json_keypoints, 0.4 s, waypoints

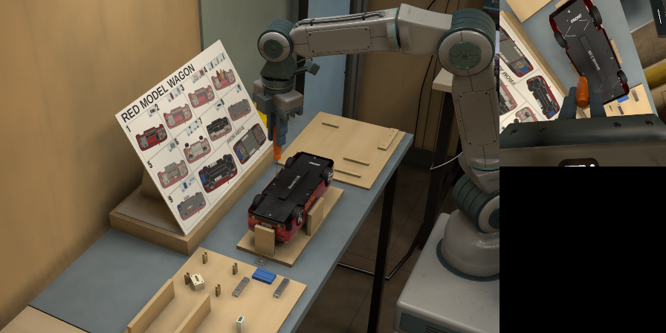R 495 130 222, 1 0 -100, -91 40 -1, 17. Camera -48 1219 983, 40 -72 -57, -88 -48 -2
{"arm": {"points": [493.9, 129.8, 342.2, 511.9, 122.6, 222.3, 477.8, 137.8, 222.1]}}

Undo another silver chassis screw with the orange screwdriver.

{"arm": {"points": [496.9, 139.1, 338.7, 504.7, 131.7, 218.7, 490.6, 146.5, 218.6]}}
